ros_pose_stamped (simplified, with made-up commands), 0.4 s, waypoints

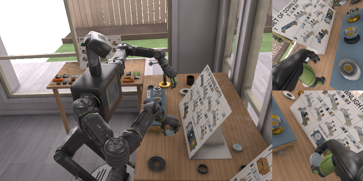R 422 -64 918, -1 -1 -100, 77 64 -1, 41, tips 15 18 124, 24 73 126, 6 74 126, -10 41 58, -21 40 52. L 348 396 931, -1 0 -100, -82 57 1, 54, tips 15 -12 125, 24 -81 126, 6 -81 126, -10 -40 66, -21 -39 60. Base. Camera 566 -977 1752, -27 81 -52, 96 27 -8
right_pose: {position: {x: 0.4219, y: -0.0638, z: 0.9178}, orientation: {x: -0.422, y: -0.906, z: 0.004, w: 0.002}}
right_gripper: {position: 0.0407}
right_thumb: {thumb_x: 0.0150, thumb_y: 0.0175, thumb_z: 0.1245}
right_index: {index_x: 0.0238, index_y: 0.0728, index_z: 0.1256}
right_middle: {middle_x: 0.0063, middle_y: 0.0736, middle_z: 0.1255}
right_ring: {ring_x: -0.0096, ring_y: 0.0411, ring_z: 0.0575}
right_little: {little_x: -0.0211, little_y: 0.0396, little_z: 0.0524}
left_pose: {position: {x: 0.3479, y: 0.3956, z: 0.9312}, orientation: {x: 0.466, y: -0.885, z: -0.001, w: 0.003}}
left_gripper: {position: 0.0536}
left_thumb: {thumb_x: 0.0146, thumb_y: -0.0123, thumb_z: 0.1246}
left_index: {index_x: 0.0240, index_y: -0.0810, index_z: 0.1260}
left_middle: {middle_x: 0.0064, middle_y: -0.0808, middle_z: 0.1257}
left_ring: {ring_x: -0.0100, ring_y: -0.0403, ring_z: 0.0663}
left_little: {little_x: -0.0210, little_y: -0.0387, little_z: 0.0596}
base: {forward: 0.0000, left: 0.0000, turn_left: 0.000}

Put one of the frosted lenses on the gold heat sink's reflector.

right_pose: {position: {x: 0.3592, y: 0.0407, z: 0.9496}, orientation: {x: -0.423, y: -0.906, z: 0.006, w: 0.002}}
right_gripper: {position: 0.0259}
right_thumb: {thumb_x: 0.0161, thumb_y: 0.0309, thumb_z: 0.1225}
right_index: {index_x: 0.0230, index_y: 0.0663, index_z: 0.1246}
right_middle: {middle_x: 0.0063, middle_y: 0.0659, middle_z: 0.1234}
right_ring: {ring_x: -0.0106, ring_y: 0.0421, ring_z: 0.0565}
right_little: {little_x: -0.0211, little_y: 0.0405, little_z: 0.0517}
left_pose: {position: {x: 0.4281, y: 0.4292, z: 0.9051}, orientation: {x: 0.572, y: -0.820, z: -0.002, w: -0.001}}
left_gripper: {position: 0.0534}
left_thumb: {thumb_x: 0.0146, thumb_y: -0.0120, thumb_z: 0.1246}
left_middle: {middle_x: 0.0063, middle_y: -0.0811, middle_z: 0.1256}
left_little: {little_x: -0.0207, little_y: -0.0386, little_z: 0.0596}
base: {forward: -0.0002, left: -0.0002, turn_left: 0.000}
